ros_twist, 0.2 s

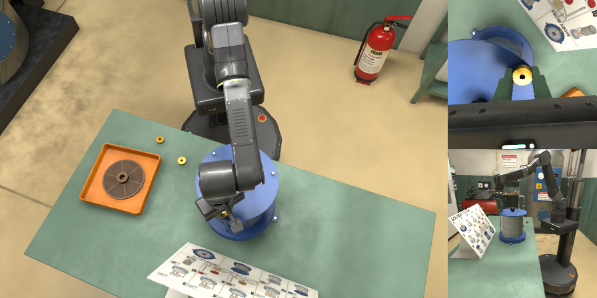R 625 -112 244, 0 0 -100, 35 -94 0, 27. Base. Camera 917 -111 1170, -45 4 -89, 20 98 -6

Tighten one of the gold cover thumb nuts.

twist: {linear: {x: 0.000, y: 0.000, z: 0.000}, angular: {x: 0.01, y: -0.02, z: -0.68}}
gripper: {position: 0.041}
cmd_vel: {linear: {x: 0.000, y: 0.000}, angular: {z: 0.00}}
